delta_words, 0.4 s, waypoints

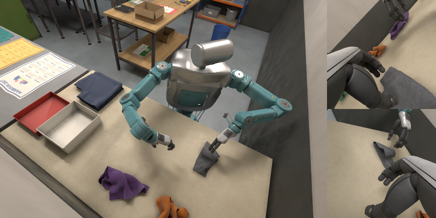R 48 767 345, 0 100 0, 100 0 -2, 59, tips 15 10 124, 21 84 125, 4 84 125. L 347 796 365, -23 95 -21, 71 31 63, 55, tips 15 -12 124, 21 -82 125, 4 -82 126. Base. Camera 1684, 6 79 61, 100 -7 0

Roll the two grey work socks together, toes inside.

R right 0 open 1t500500500i500499500m500500500 L right 10 down 14 away 8 tipnear 4 ccw 1 tipleft 5 open 4t500503500i500497500m500497500 B500500500
